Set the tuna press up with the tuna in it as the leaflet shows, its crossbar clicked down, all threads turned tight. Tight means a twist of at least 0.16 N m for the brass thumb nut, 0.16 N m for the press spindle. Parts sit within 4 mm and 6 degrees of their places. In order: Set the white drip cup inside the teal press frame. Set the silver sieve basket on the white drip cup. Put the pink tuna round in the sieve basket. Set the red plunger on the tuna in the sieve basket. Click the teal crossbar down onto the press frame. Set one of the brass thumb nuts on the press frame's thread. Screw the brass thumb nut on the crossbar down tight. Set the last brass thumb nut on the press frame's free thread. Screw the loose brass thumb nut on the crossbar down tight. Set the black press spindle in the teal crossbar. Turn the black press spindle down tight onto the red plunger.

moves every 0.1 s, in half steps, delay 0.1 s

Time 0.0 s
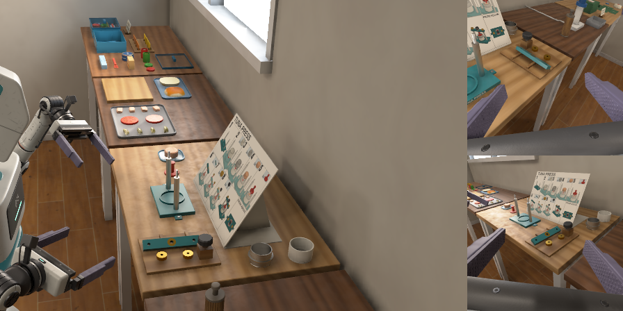C527 R428706520544523587585521452128e365756443 L406719644565544438447469421128e321753694

hold
B500500495
B500500482
B500500464
R499500497 L501500498 B500500449
B500500440
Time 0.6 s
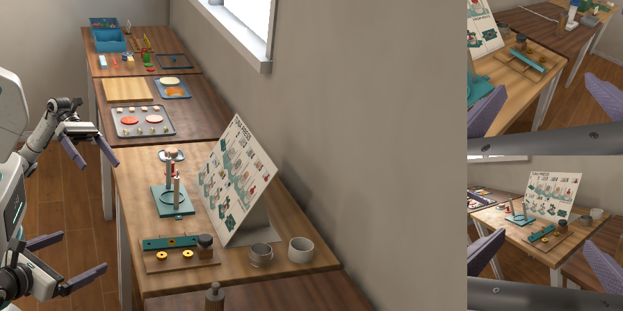C527 R423706511552523582580520444128e353756441 L414720636559544432439469427128e334753694

L501500498 B500500437
B500500439
B500500447
B500500461
L500500502 B500500478
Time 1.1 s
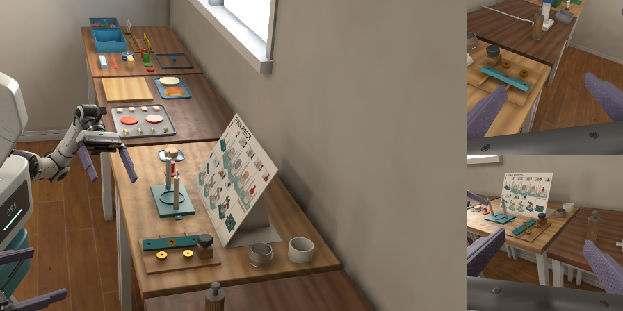C527 R409706493568523570567520428128e326756439 L426720617544544421425469441128e361752691

B503500492
R502500502 L500500502 B514500495
B530500489
B543499482
B551499479
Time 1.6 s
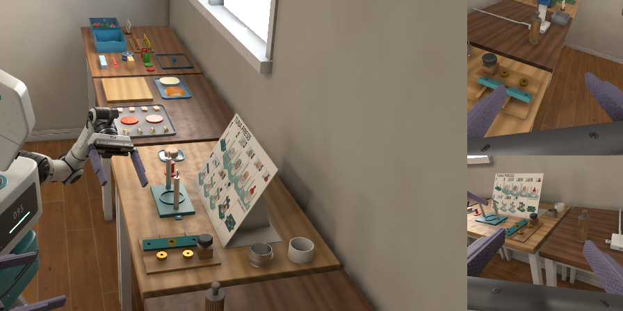C527 R417706488571523566563520425128e332756437 L440720611540544420423469444128e377753687

B553499479
B548499481
B537499485
B522500490
L496498502
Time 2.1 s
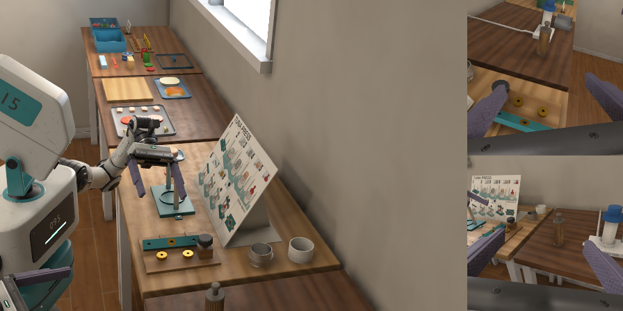C527 R435707477575523562558521422128e346756433 L465720599535544417420468450128e407753680

hold
hold
hold
hold
hold
hold
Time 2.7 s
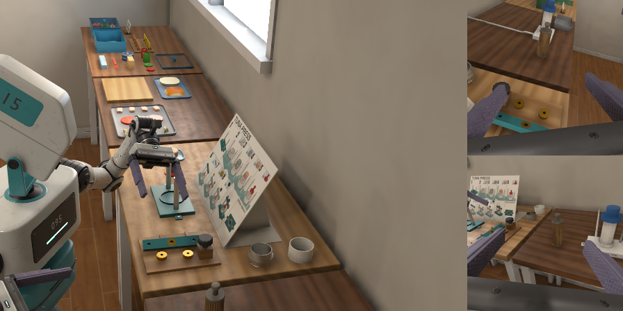C527 R434706478575523562558520421128e346756433 L464720600535544417420469450128e407753680

E514501
E541503
E575505
E605508
E622509
E622509
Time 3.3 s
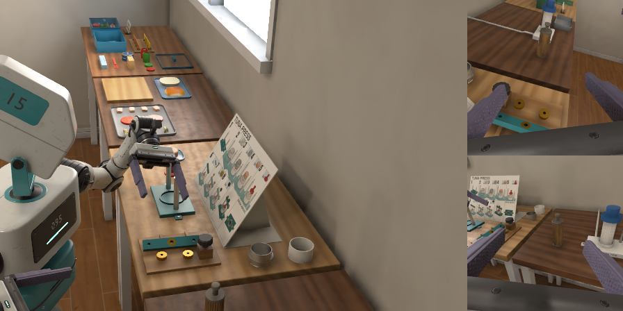C527 R434706478575523562558520421128e346756433 L464720600535544417420469450128e407753680

E604507
E571505
hold
hold
hold
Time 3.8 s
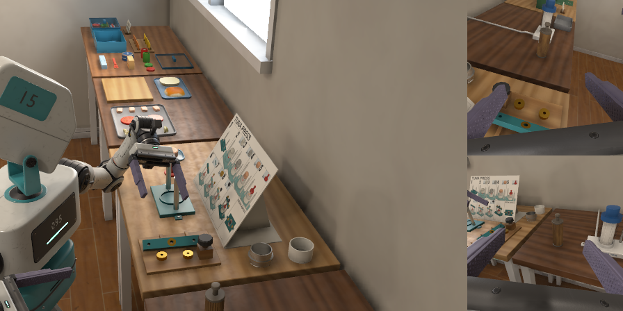C527 R434706478575523562558520421128e346756433 L464720600535544417420469450128e407753680

hold
hold
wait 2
R500496500 L500496500
R500486500e500486500 L500486500e500486500
R500474500e499474501 L500474500e499474499
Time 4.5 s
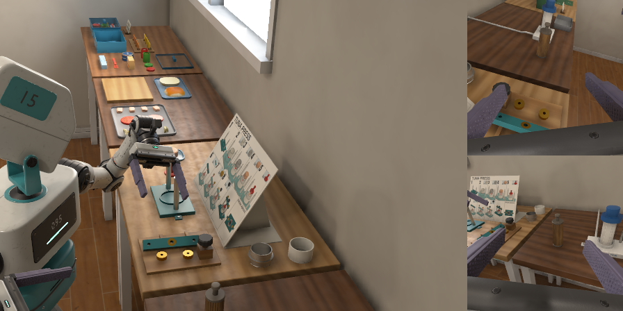C527 R434705478575523562558521421128e346754433 L464718600535544417420468450128e407751680

R500462500e500462500 L500462500e500462500
R500454500e501454496 L500454500e503454503
R500450500e503450494 L500450500e504450504
R500454500e501456499 L500456500e501456501
R500456500e500458500 L500456500e501458499
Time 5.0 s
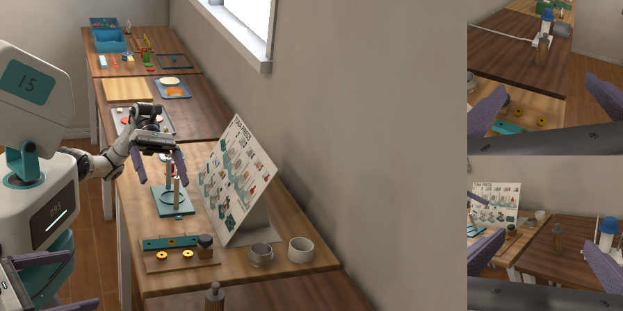C527 R434693478575523562558520421128e346742432 L464706600535544417420469450128e408739680

R500458500e499458501 L500458500e500458500
R500460500e499460501 L500460500e500458500
R500462500e500460500 L500460500e500460500
R500462500e500462500 L500460500e500462500
R500462500e500462500 L500462500e500462500
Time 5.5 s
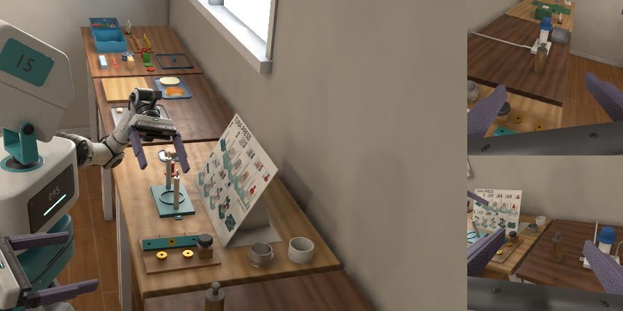C527 R434681478575523562558520421128e346731432 L464694600535544417420469450128e408728680

R500464500e501464501 L500464500e499464499
R500462500e501462501 L500462500e499462499
R500460500e499460501 L500460500e499462499
R500462500e499462504 L500464500e497464497
R500472500e499472507 L500474500e494472494
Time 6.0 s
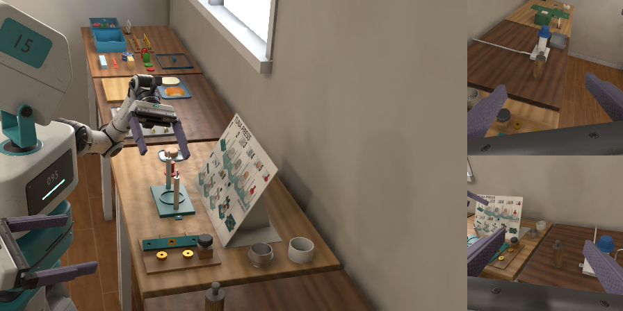C527 R434671478575523562558520421128e346720432 L464684600535544417420469450128e408717680

R500486500e499486507 L500486500e494484497
hold
hold
L500498500
hold
hold
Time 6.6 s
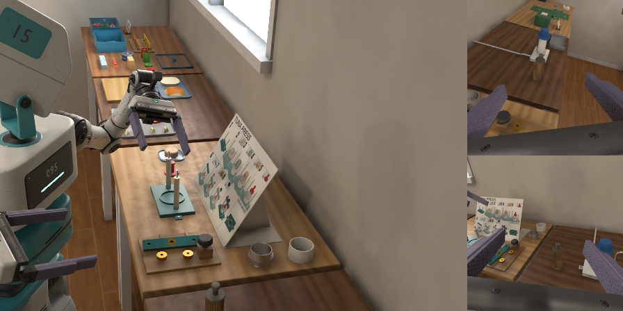C527 R434669478575523562558520421128e346718433 L464682600535544417420469450128e407715680

L515506481496498496500
L533516460490496493500
L550524439487496490500
L561530428484494488496
L566534425483490489500
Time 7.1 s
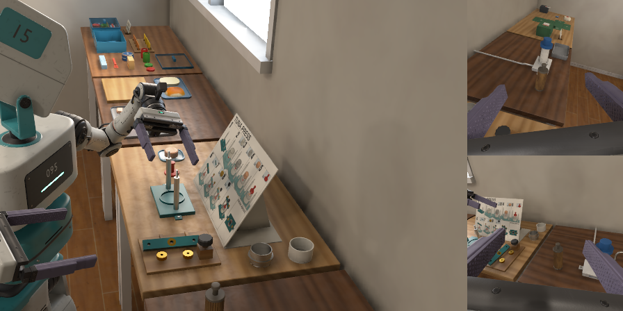C527 R434669478575523562558520421128e346718433 L474687587540534415419469450128e407718678

L569534428483490492494
L573536432486488495500
L578540436486484498500
L578542442486482500500e548512476
L582546449489482503497e551538455
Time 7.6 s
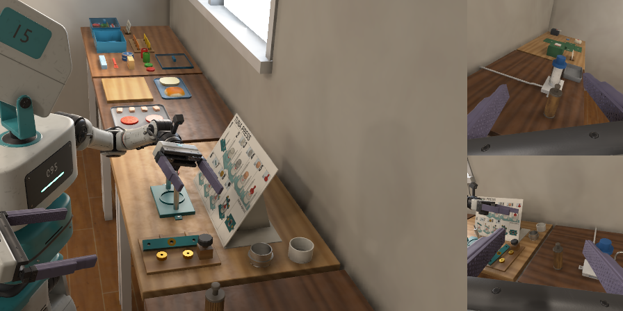C527 R434669478575523562558520421128e346718433 L495698569551521417424465445122e416719675

L585550457492478509500e549556434
L590554464493476513497
L593556475498472517500
L594560488502468524500
L595562505506464528500
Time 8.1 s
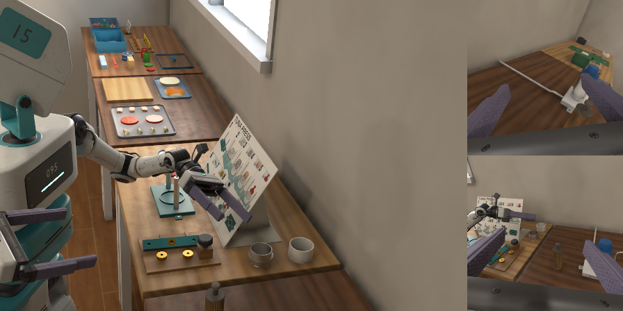C527 R434669478575523562558520421128e346718433 L519713561566526430445454431116e428733655

L592564519509462531496
L586562532513460532500
L577558541516460532500
L570552548519462529500
L562548554522462529497
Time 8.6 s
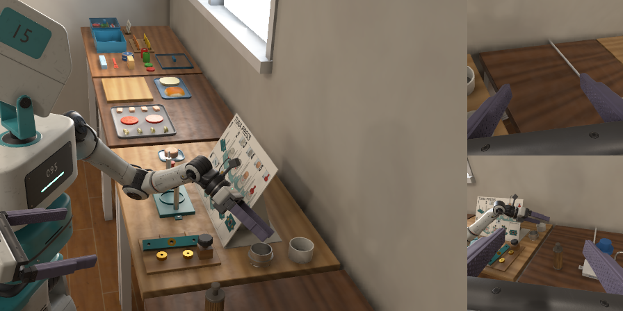C527 R434669478575523562558520421128e346718433 L541729569575553460486454412112e442733637

L555544558523464531500e557460463
L548542560525466529500e559444479
L544538564527466526500e558434486
L543536568529466525500e555428483
L538532567527468523500e549428475
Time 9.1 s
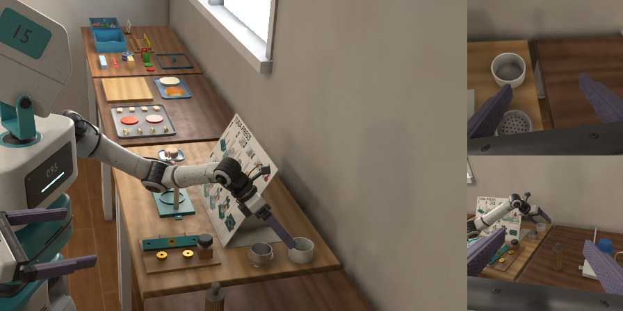C527 R434669478575523562558520421128e346718433 L555741586564577500526478406109e458717630

L531526560527472521497e543430466
L524520548523478516500e535440467
L516514535516484512500e523454473
L509506520507492507500
L503502506501498501500
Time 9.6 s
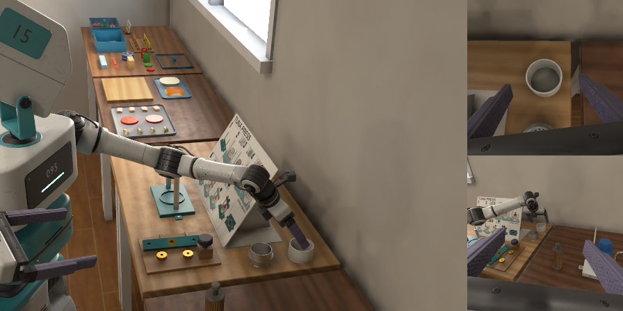C527 R434669478575523562558520421128e346718433 L561745598550583525545500411109e466703623

hold
hold
hold
hold
L509522505500500500494e501496501
L519546509500500500487e504488501
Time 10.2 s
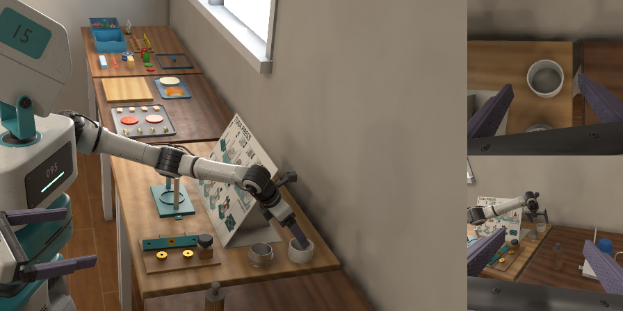C527 R434669478575523562558520421128e346718433 L561747598550583525545500411100e466703623

L526558514e506486494
L529558513e505488486
L523548511e505494480
L517534508e504496482
L510516504
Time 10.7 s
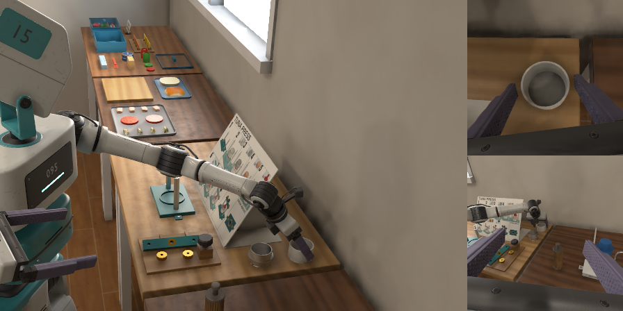C527 R434669478575523562558520421128e346718433 L568761602550583526545500411093e467700619

L504506501
hold
L500500500500500500477
hold
hold
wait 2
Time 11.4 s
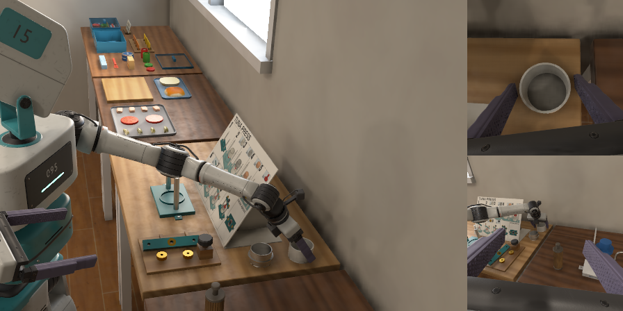C527 R434669478575523562558520421128e346718433 L568762602550583525545500411085e467700618

hold
L500498500
L500482500
L500464500500500500496
L499458499
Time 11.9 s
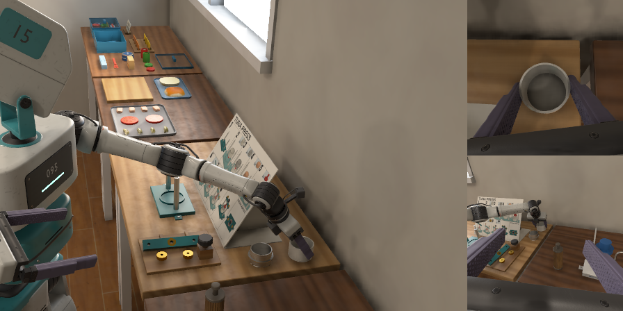C527 R434669478575523562558520421128e346718433 L568758602550583525545500411072e468699619

L500464500
L500478500
hold
hold
hold
L480488492500504500500
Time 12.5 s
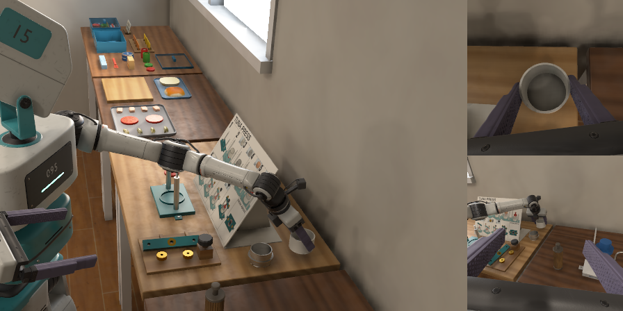C527 R434669478575523562558520421128e346718433 L568753602550583525545500411072e468697620

L456474485500508500500
L432464482500510500500
L415458477500512500500
L405460473501514501500
L400466471500514503500
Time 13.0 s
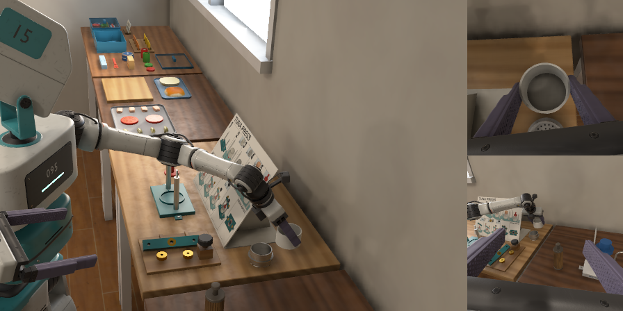C527 R434669478575523562558521421128e346718433 L552744597554582521537500407072e464699638

L400474471500512503500
L399480470500512503500
L397486468500514503500
L396490470500514503500
L396494470501512501500e493492519
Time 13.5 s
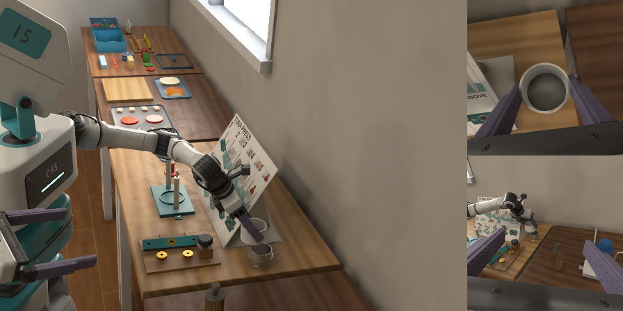C527 R434669478575523562558521421128e346718433 L525738588555582514524500403072e459700647

L396498470501512501500e499478516
L397496471500512503500e502476513
L403494471500512503500e509466503
L420494476500510503500e510468498
L443496484500508503500e508472494
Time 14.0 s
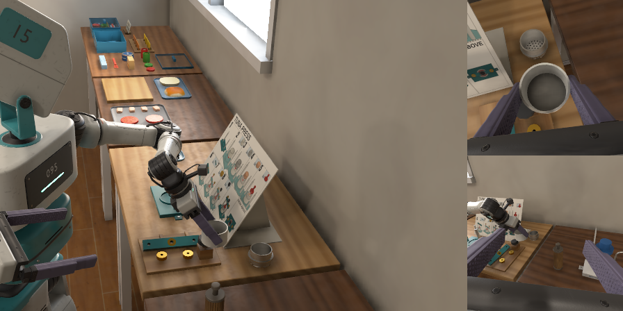C527 R434669478575523562558520421128e346718433 L498736581557582508513500401072e460693649

L470498491e506482497
hold
hold
L500500500
hold
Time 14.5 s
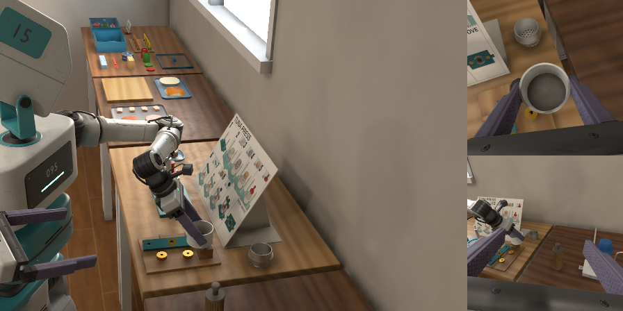C527 R434669478575523562558520421128e346718433 L492736579556583506511500401072e461691649

hold
hold
L497500500
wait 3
B499500504
B498500515
B496500531
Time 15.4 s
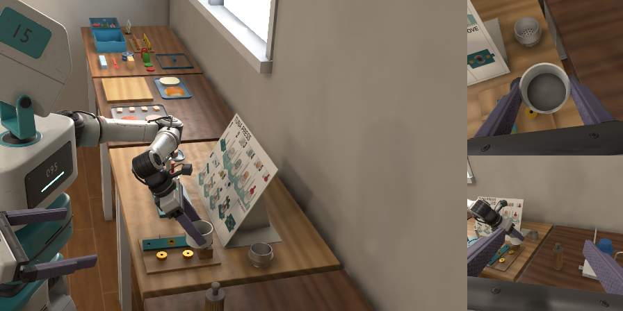C527 R435669478575523563559521422128e348718433 L492736580556583507512500401072e459691651

R501500501 B494500546
L500500503 B493500557
R500498503 B493499565
L500500503 B492499568
R500500500 B492499567
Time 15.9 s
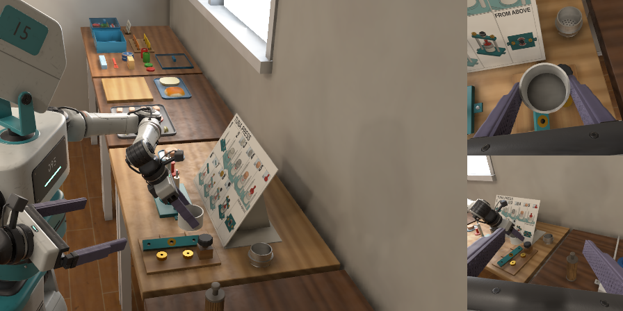C527 R446669495560523576574521435128e372718432 L481736606553583518531500405072e432691670

B493500562
B494500553
L501500497 B495500540
B497500525
L501498497
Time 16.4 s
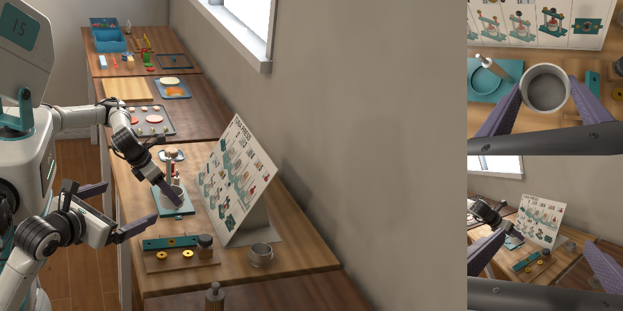C527 R454669513544523587585520451128e391718436 L466736629549583528549500413072e408691681

R500500496 L504500498
hold
hold
hold
hold
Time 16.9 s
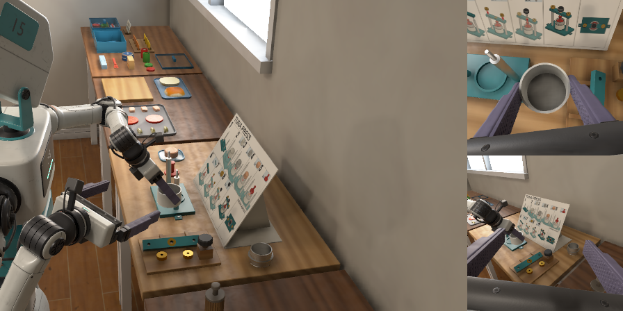C527 R454669513544523587585520452128e391718437 L466736629549583528550500413072e409691680

hold
L488506518500502500500
L473512539500504500500
L461520557500506500500
L455524570500508500500
L457526578500508500500
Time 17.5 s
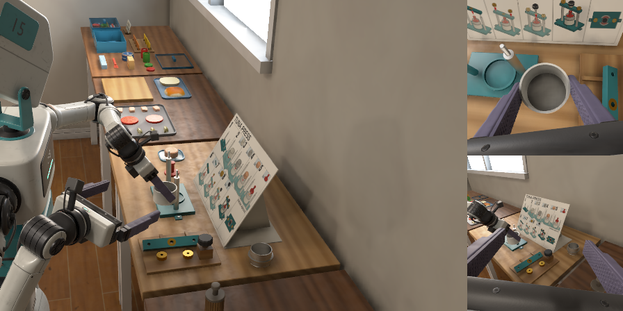C527 R454669513543523587585520452128e391718437 L460739639550583527547500412072e392690691

L463524584500508500500
L479524586500508500500
L493524583500508500500
L504520568
L508512546500504500500
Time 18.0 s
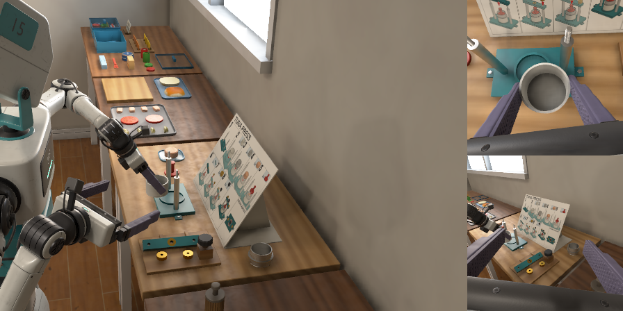C527 R454669513544523587585520452128e391718437 L453746662552583523540500408072e364682698

L507506523
L503502507
hold
hold
L500498500
L503500501
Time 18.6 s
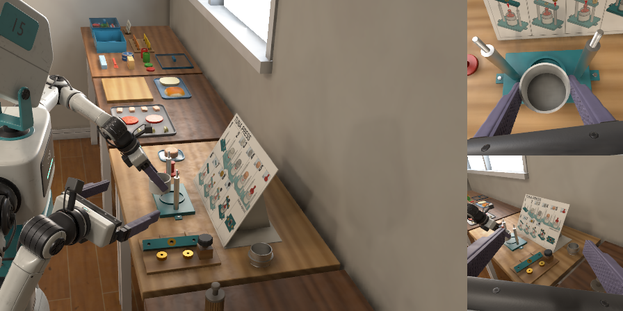C527 R454669513544523587585520452128e391718437 L455747666552582522539500408072e362682698

L516508507
L531518511
L541522516
L541524516
L529524512
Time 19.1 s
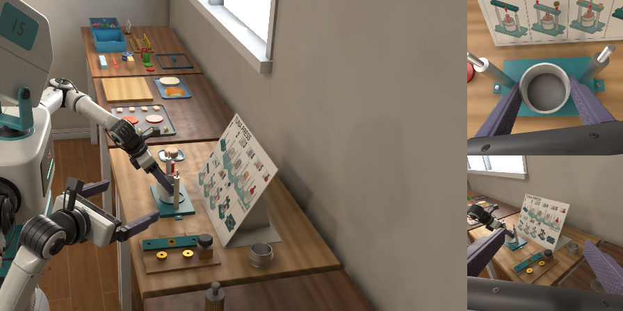C527 R454669513544523587585520452128e391718437 L463752669552583522539500408072e367685698

L516526507
L507526501500502500500
L500524500
L500514500
L500504500
